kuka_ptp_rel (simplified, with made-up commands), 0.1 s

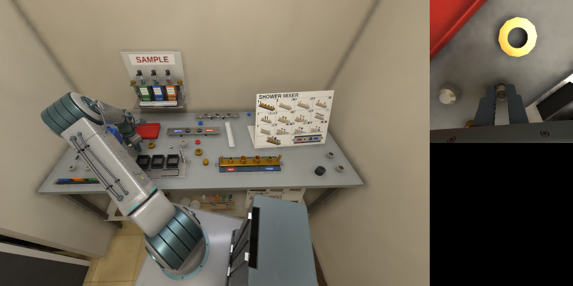R joints 26 55 -26 87 31 46 49, 484 -400 27, 0 0 -100, -92 40 0, 14. Torso joints 548. Base. Head -77 49. Camera -59 74 737, 14 -64 -75, -98 -22 0

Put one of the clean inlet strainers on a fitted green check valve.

PTP_REL {A1 -0.16, A2 -0.59, A3 -0.25, A4 0.09, A5 -0.23, A6 0.50, A7 0.14}
GRIP(0.0)
